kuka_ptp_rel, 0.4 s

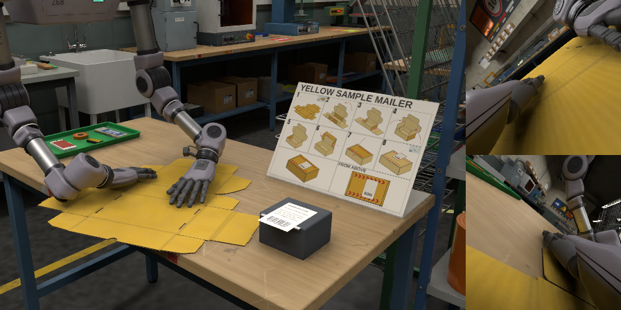R joints -14 -5 70 -128 79 56, 208 17 752, -7 35 -93, -19 91 36, 31, tips 55 104 75, 30 144 96, 5 155 101, -20 145 96, -44 122 85. L joints 0 4 61 -111 56 75, 400 88 757, 12 -25 -96, -38 88 -28, 32, tips 56 -104 74, 31 -145 94, 5 -157 98, -20 -146 96, -44 -122 86. Torso joints 567. Base. Camera 1286 -745 1342, -62 71 -33, 75 66 0

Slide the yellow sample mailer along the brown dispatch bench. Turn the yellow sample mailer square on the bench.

R: PTP_REL {A1 -3.90, A2 -0.46, A3 2.41, A4 2.01, A5 -4.03, A6 1.16}
R: GRIP(15.2)
R: SET_ring({ring_x 0.0, ring_y -2.3, ring_z 2.9})
L: PTP_REL {A1 1.62, A2 -1.59, A3 -1.61, A4 -3.24, A5 4.90, A6 -3.45}
L: GRIP(28.0)
L: SET_index({index_x 0.1, index_y 1.2, index_z 1.1})
L: SET_middle({middle_x 0.0, middle_y 2.4, middle_z 2.7})
L: SET_ring({ring_x -0.1, ring_y -0.5, ring_z -2.7})
SET_base({forward 0.3, left 0.1, turn_left 0.01})
